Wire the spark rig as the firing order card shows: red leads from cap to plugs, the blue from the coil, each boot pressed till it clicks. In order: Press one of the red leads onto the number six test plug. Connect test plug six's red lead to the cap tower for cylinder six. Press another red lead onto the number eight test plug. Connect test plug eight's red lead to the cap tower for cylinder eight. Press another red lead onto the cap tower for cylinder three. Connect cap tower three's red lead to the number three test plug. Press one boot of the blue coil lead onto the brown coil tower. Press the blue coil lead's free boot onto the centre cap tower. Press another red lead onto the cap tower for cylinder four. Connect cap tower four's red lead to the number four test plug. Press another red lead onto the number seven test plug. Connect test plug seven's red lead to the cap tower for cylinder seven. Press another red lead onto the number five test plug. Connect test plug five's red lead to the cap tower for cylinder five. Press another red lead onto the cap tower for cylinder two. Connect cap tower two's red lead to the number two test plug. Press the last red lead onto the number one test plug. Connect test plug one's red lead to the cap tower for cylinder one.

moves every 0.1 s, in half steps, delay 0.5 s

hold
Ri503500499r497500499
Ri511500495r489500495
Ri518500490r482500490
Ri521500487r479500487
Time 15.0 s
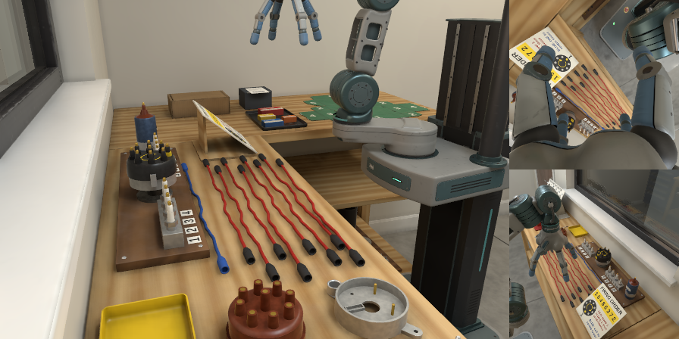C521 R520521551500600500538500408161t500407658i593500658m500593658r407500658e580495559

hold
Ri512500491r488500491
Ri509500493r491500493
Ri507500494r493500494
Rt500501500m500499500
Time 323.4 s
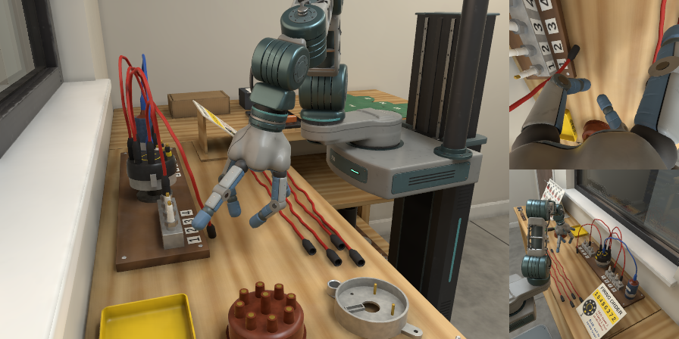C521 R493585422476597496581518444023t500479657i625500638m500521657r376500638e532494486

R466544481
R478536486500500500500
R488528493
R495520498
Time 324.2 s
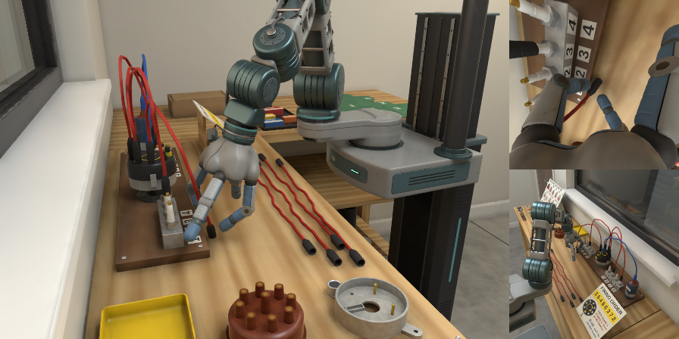C521 R478595432470595493592527471023t500479657i625500638m500521657r376500638e525495491

hold
Rt500504500m500496500
hold
Rt500504500m500495500
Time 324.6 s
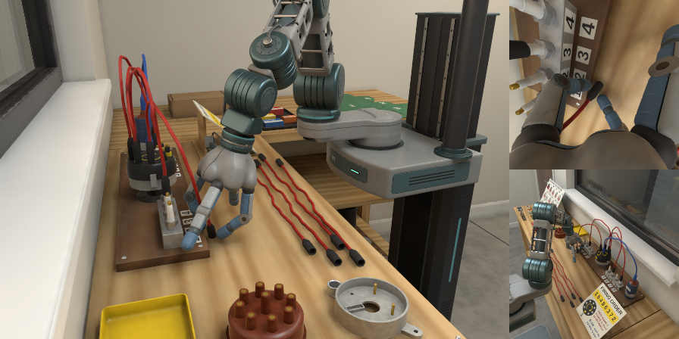C521 R477598432470595493592527471023t500479657i625500638m500521657r376500638e524496489

R502504499t500505500m500495500
Rt500505500m500495500
Rt500504500m500499500
Rt500506497i498500502m500492496r502500502
Rt500511494i493500506m500484491r507500506
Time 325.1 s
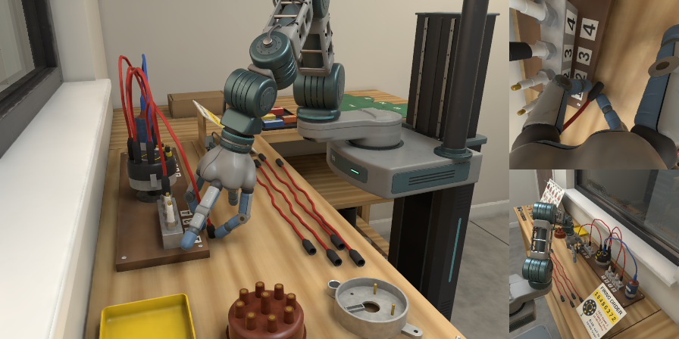C521 R477598432469595493592528471018t500481658i625500638m500518657r376500638e524496489

Rt500515491m500479487
Ri493500506m500481488r507500506
Ri493500505m500480488r507500505
Ri493500505r507500505
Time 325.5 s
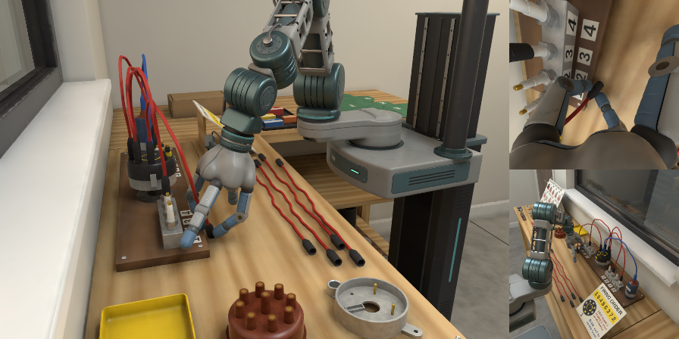C521 R477597432469595493592528471014t500483659i624500638m500516658r376500638e524496490

Rt500513494i493500505r507500505
Ri493500505r507500505
Ri493500505r507500505
R502492499i493500504r506500504
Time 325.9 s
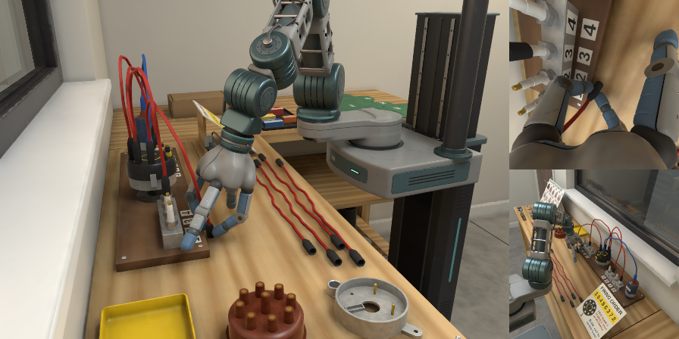C521 R477598432469595493592528471010t500485656i617500644m500514657r383500644e524496489

R502472499i497500502r503500502
R502448504t500510495i498500501m500482490r500500499
R502432514t500506498i498500501m500488494r499500499
R505426538491504504500t500505498i499500500m500490495r501500500
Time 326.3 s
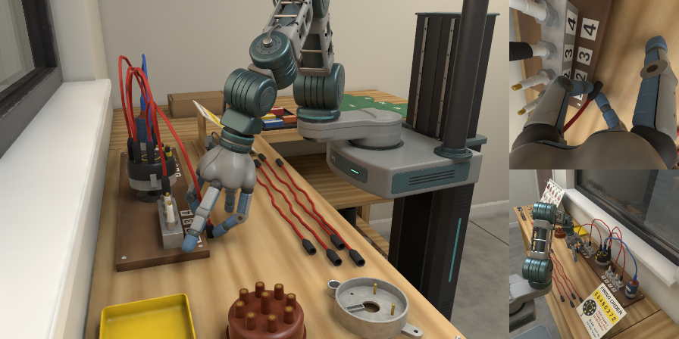C521 R477598432469595493592528471010t500485657i608500650m500514657r392500650e524496490

R508428567476512509500t500506497i499500500m500487493r505500502
R512434585463522511500t500505497i498500501m500489494r505500503
R512440585458530509500i496500502r505500503
R510444582455534504500t500506498m500488494r504500502
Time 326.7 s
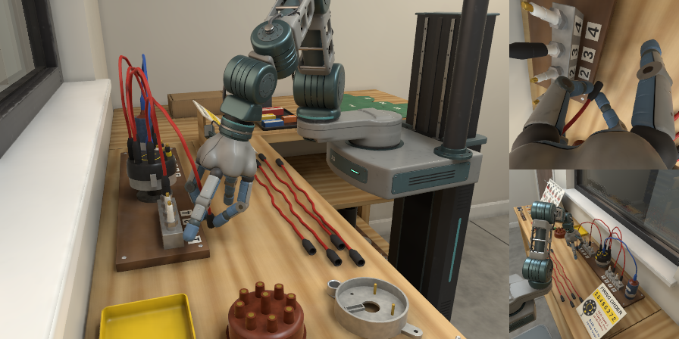C521 R477590433470595492592527471010t500485657i604500653m500514657r395500653e525494492

R510442586455536499500t500508496m500487493r501500500
R496450575463530498500t500510495i498500501m500485492
R471466547477518498500t500511494m500483490r501500500
R452490510490508498500t500512494m500481489
